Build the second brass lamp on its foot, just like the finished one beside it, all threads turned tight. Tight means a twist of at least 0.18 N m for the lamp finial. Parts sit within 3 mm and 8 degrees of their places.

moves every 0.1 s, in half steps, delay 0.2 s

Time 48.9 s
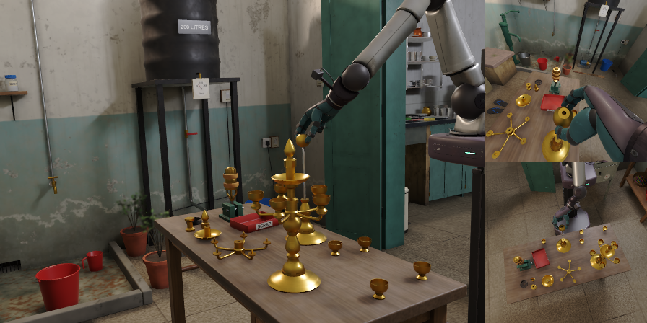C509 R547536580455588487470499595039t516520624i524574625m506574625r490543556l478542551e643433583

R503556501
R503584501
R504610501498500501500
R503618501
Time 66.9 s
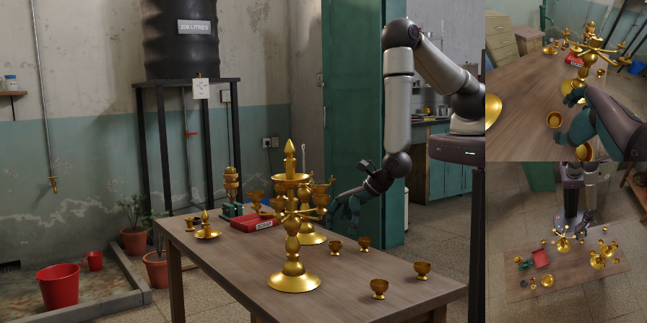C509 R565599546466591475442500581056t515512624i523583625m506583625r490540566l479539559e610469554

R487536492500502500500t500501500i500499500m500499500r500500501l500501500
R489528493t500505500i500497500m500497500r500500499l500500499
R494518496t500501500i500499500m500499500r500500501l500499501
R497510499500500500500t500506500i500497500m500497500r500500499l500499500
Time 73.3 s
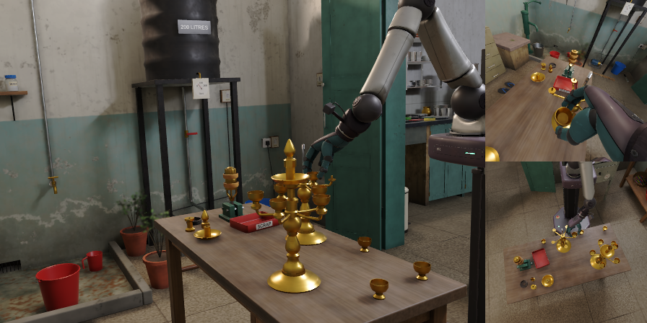C509 R551559559464592482455499589046t515517624i524578625m506578625r490542557l478541552e629442572

Rr500500503
Rr500500502l501499504
Rr500500502
Rr500500502l500500501
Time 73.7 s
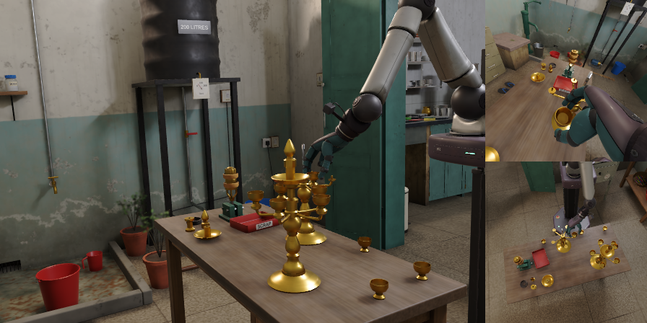C509 R551559559464592482455499589049t515515624i524579625m506579625r490540563l479539559e629442572

Rr500500502
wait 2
R511486500
R523474498t500499500i500501500m500501500
R549468483
R574474463500498500500t500498500i500502500m500502500
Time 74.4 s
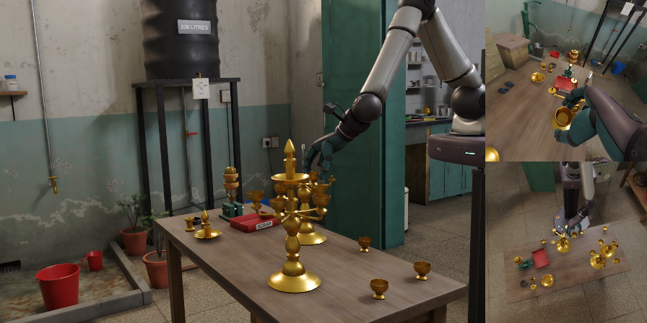C509 R552558559464592482455499589050t515514624i524579625m506579625r490540565l479539560e630441572

R593492438500494500500
R604512421500492500500t500498500i500502500m500502500
R605532412500488500500i500502500
R605546408500484500500t500498500i500503500m500502500
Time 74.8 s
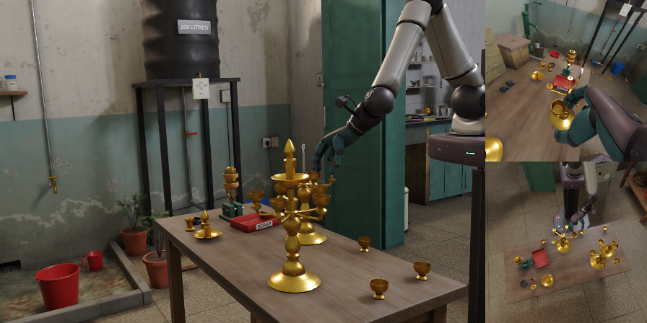C509 R564555551464592482453499588053t515513624i524581625m506581625r490540565l479539560e636438571

R602556409500480500500i500502500
R600564412498474501500t501497500i500502500m500502500
R597572415498468501500
R594578418498464501500t500498500i500502500m500502500
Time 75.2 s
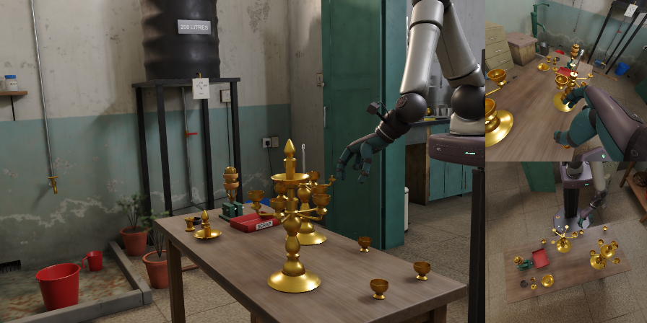C509 R579563537466591478445499583058t515510624i524583625m506583625r490540565l479539560e636440562

R592584417497458499500
R588588418499456498500t500498500i500502500m500502500
R585588415499456498500i500501500
R580588415498458501500t500499500
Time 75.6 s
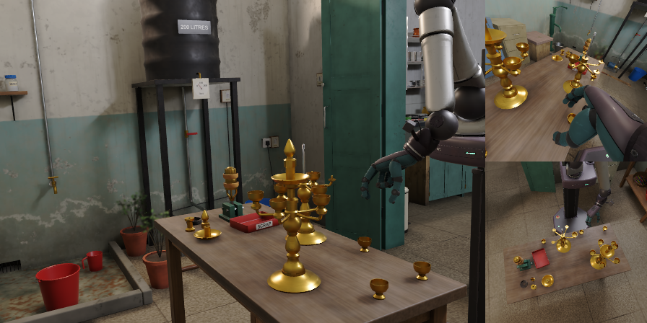C509 R593576523471591471429499570062t515508625i524585625m506585625r490540565l479539560e633448550

R572582415498464501500
R562574423498470501500
R544560438497480499500
R527546457497488499500
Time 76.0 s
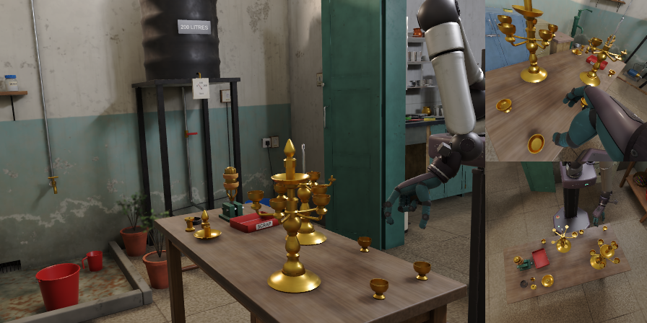C509 R605589510477591466416499554064t515507625i524586625m506586625r490540565l479539560e630459536

R513528476
R505514490
hold
hold
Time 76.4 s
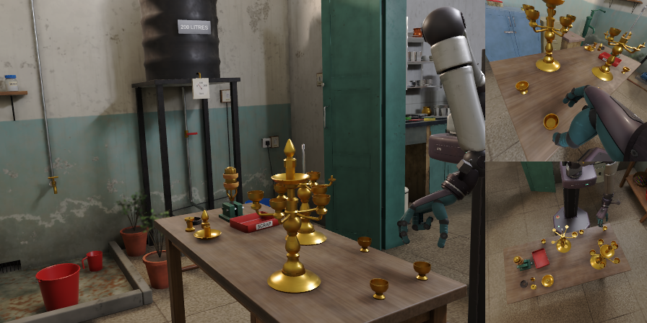C509 R608595504480591464413500550064t515507625i524586625m506586625r490540565l479539560e630465531

hold
R499510498t500501500
R495522493t500505500i500497500m500497500l500500499
R493536486t500504500i500496500m500496500l501500500
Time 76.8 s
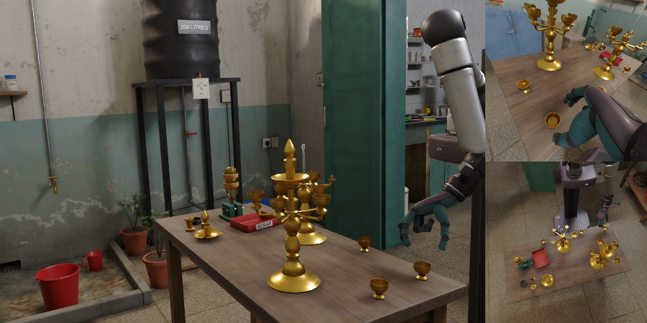C509 R608595503480591464413500550063t515508625i524586625m506586625r490540565l479539560e630466531

R491542482501498502500t500503500i500498500m500498500
R492544484t500503500i500496500m500496500
R490540484t500503500i500498500m500498500
R492534488500500500500t500503500i500496500m500496500
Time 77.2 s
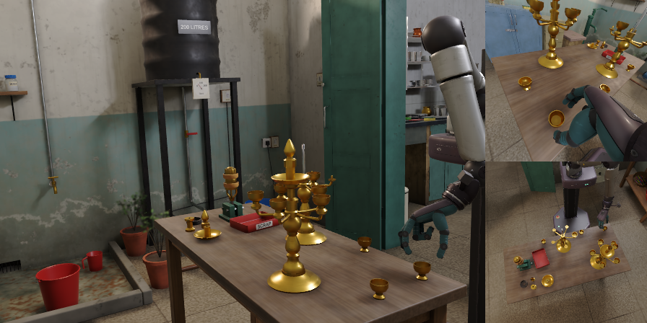C509 R607602501480591464413500549055t515512625i524582625m506582625r490540566l479539560e628472527

R493528492t500503500i500498500m500498500
R496520495t500507499i500496499m500496499r500501498l500500498
R499510498t500501500i500499500m500499500r500500501l499500500
Rr500500501l500500501
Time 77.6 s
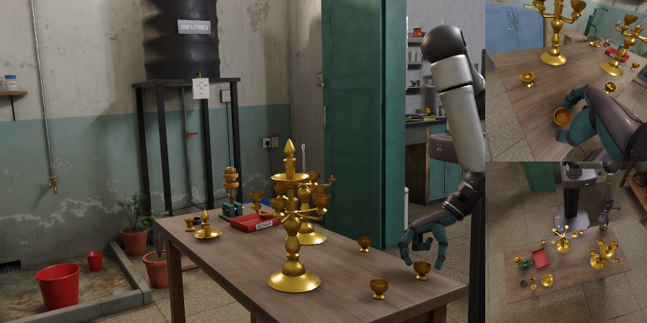C509 R605607499480591464413500549045t515518624i524577625m506578625r490540565l479539559e627477525

Rt500503500i500496500m500496500l500500501
Ri500495500m500495500
Ri500495500m500495500
Rt500504500i500495500m500495500
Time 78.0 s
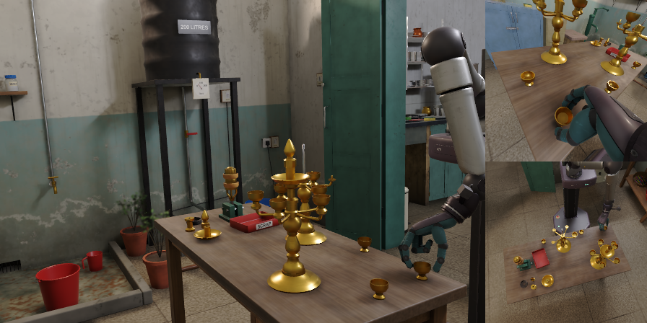C509 R605607499480591464413500549040t515520624i524574625m506575625r490540566l479539560e627477525

Ri500496500m500495500
Rt500501500i500499500m500499500
Rt500505499i500499499m500499499r500500499l500500499
Rt500510498i499497499m500497498r500500497l501500497
Rt500511498i499495499m500495498
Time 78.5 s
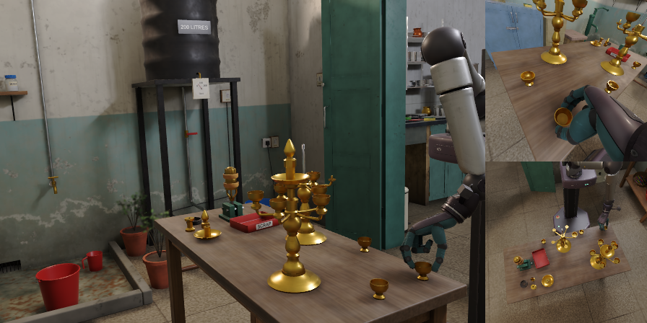C509 R605607499480591464413500549036t515520624i524571625m506572625r490540566l479539560e627477525

Rt501511498i499494499m500494499r500500497l501501497
Rr500500497
Rr500500497l500500498
Rr500500497l500500498
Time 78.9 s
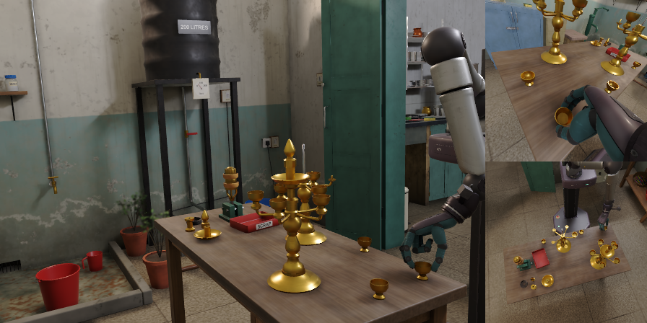C509 R605607499480591464413500549034t515522624i524571625m506571625r490540562l479540556e627477525

hold
Rr500501497l500501498
R501496502
R498484507
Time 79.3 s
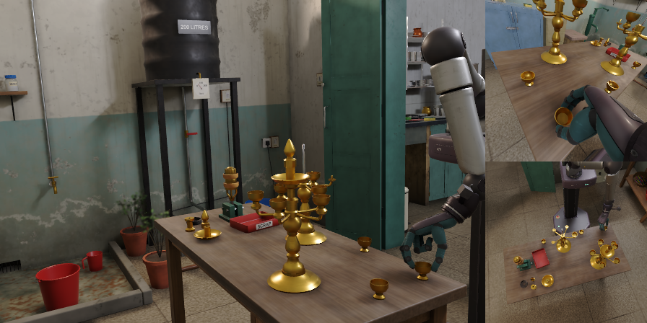C509 R605607499480591464413500549034t515522624i524571625m506571625r490540559l479540553e627477525

R493466515500502500500r499501499l500501498
R482440538500504500500
R469418564500506500500
R457408589500508500500r500501499
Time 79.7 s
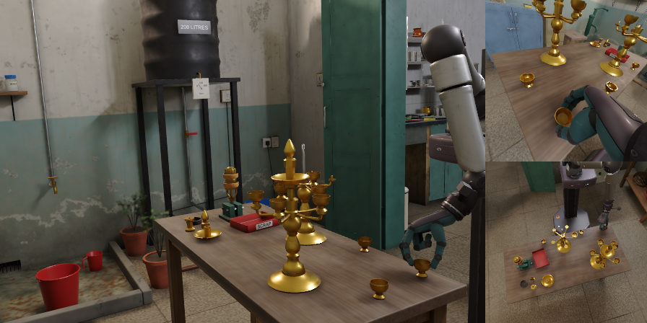C509 R604602501479591465414500550034t515522624i524571625m506571625r490541557l478542551e627473527

R450404605500510500500
R446408610500512500500
R445410615500512500500
R444414617500514500500
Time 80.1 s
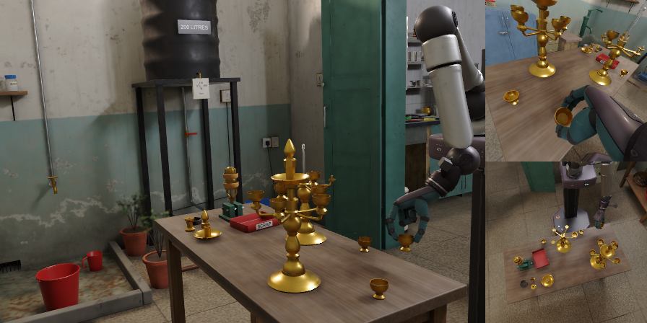C509 R597589514478591466416500554034t515522624i524571625m506571625r490542556l478542551e627459540

R444414617500514500500
R444414617500516500500
R443414615500518500500
R443412615500520500500
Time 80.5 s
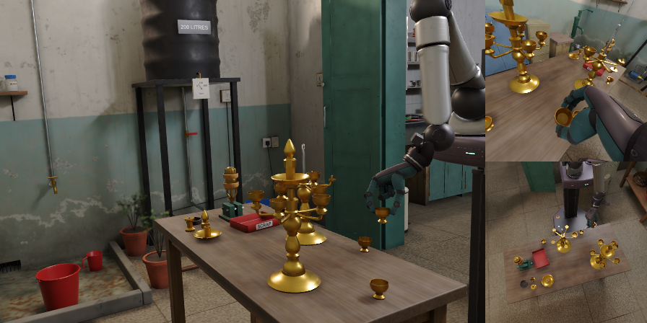C509 R588576532476591467420500560034t515522624i524571625m506571625r490542556l478542551e632446556

R445412615500522500500
R445410615501528502500
R445412615501532502500
R444420617500540500500
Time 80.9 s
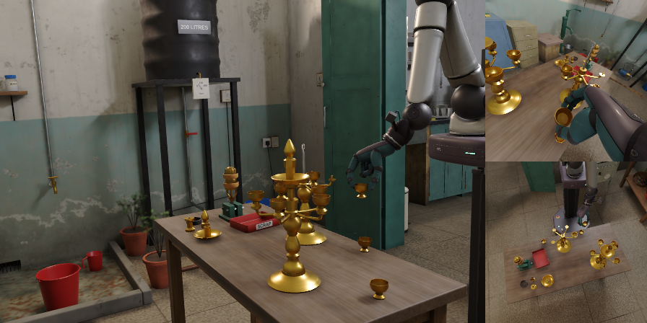C509 R579563549472591470427500569034t515522624i524571625m506571625r490542556l478542551e642436569

R443430620500544500500
R441448627500550500500
R438466632500554500500
R439486634500556500500
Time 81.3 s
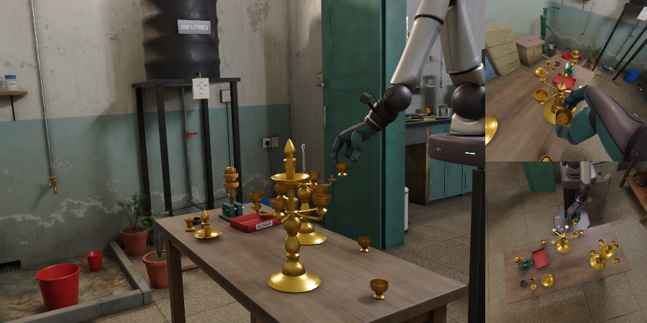C509 R569551570465591478447500585034t515522624i524571625m506571625r490542556l478542551e649431575

R438500632500554500500
R447512620500550500500
R456518603500542500500
R468520577501532502500
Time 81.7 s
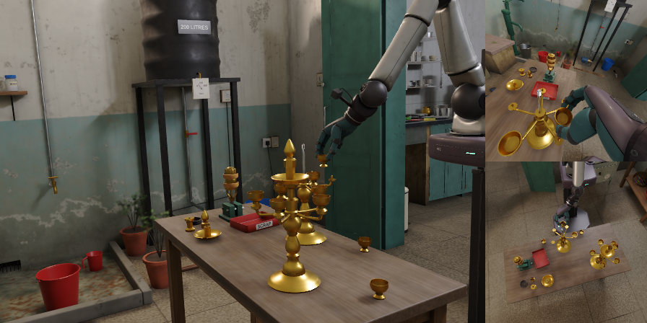C509 R561551588461591487470500595034t515522624i524571625m506571625r490542556l478542551e643434578

R478520552501520502500
R490514531501512502500
R495508517
hold
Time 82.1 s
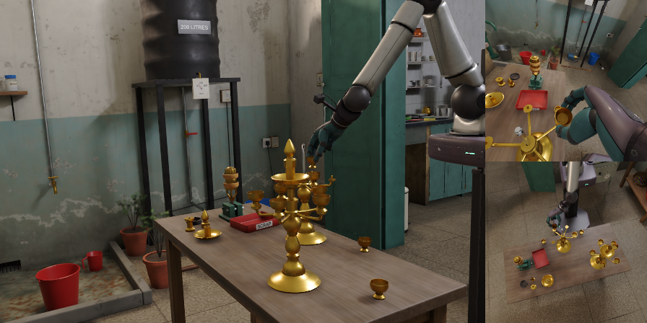C509 R556554599459591493484500599034t515522624i524571625m506571625r490542556l478542551e636437578

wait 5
R502500499
hold
hold
hold
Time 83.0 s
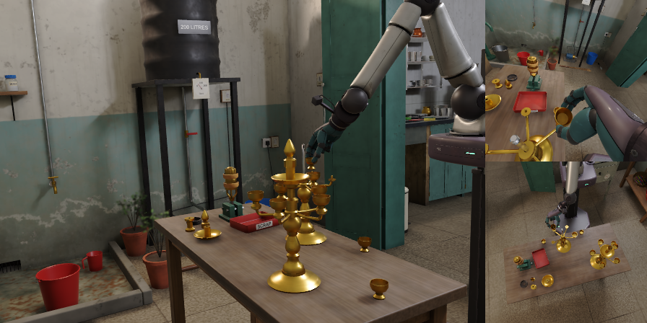C509 R556554599459591494485500599034t515522624i524571625m506571625r490542556l478542551e635437578

R503498501499500498500
R503500501500500494500
R501504502499500492500
R501508502499500492500
R501512502
R501514502
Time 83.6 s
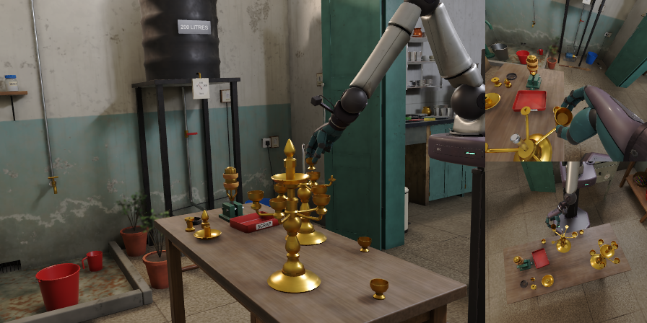C509 R556555599462592494485501599034t515522624i524571625m506571625r490542556l478542551e635438579

R500514500
R501514502
R503514501
R503510501
